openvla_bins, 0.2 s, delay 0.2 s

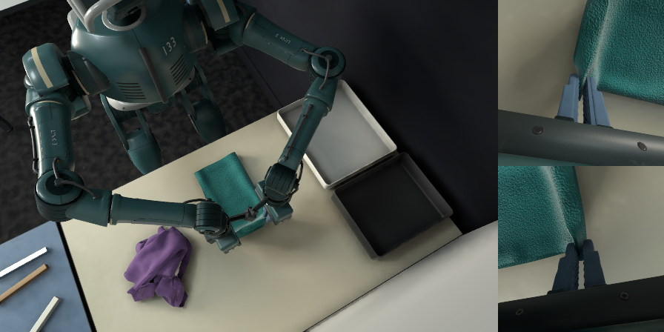R -48 193 993, 21 38 90, 46 77 -43, 8. L 54 140 1013, -10 53 84, -47 -77 43, 8. Base. Camera 1807, -2 -40 -92

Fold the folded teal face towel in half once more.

121 111 121 130 127 129 14 121 112 121 130 127 128 14 128 128 128
